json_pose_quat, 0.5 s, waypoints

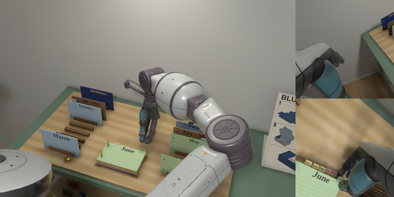R 711 -205 81, -73 7 -68, 66 -18 -73, 14, tips 21 41 153, 33 75 155, 9 75 154. L 633 493 242, 0 0 -100, -100 0 0, 119, tips 21 13 152, 30 -130 154, 6 -130 154. Base. Camera -190 -407 985, 78 16 -61, 21 -98 1
{"right": {"position": [0.711, -0.205, 0.081], "rotation": [0.279, -0.715, -0.575, 0.284], "gripper": 0.014, "thumb": [0.021, 0.041, 0.153], "index": [0.033, 0.075, 0.155], "middle": [0.009, 0.075, 0.154]}, "left": {"position": [0.633, 0.493, 0.242], "rotation": [0.000, 0.707, -0.707, 0.000], "gripper": 0.119, "thumb": [0.021, 0.013, 0.152], "index": [0.030, -0.130, 0.154], "middle": [0.006, -0.130, 0.154]}, "base": [0.000, 0.000, 0.000]}

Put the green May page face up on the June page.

{"right": {"position": [0.723, -0.262, 0.165], "rotation": [0.152, -0.751, -0.624, 0.155], "thumb": [0.022, 0.040, 0.153], "index": [0.033, 0.076, 0.155], "middle": [0.009, 0.076, 0.154]}, "left": {"position": [0.632, 0.493, 0.243]}}
